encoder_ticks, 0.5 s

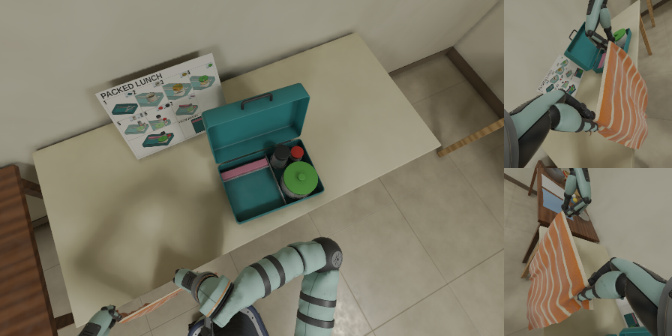R joints 90 64 -37 127 120 -106 77, 431 -97 1067, -2 -1 -100, 77 64 -2, 0, tips 11 34 106, 16 42 105, 3 41 106. L joints 82 56 -26 127 125 -122 84, 431 104 1069, -1 1 -100, -77 64 2, 0, tips 12 -36 105, 21 -41 105, 4 -40 107. Torso joints 173. Base. Camera 426 -231 1823, 27 -18 -95, -44 -90 5
3068,2772,1626,3491,3418,844,2930,0,11,34,106,16,42,105,3,41,106,2984,2686,1756,3489,3467,666,3002,0,12,-36,105,21,-41,105,4,-40,107,173,0,0,2048

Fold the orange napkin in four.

2868,2709,1602,3522,3224,897,2826,0,14,53,100,16,31,101,4,35,103,2758,2584,1762,3519,3279,678,2865,0,14,-52,100,17,-30,100,4,-34,103,172,0,0,2048
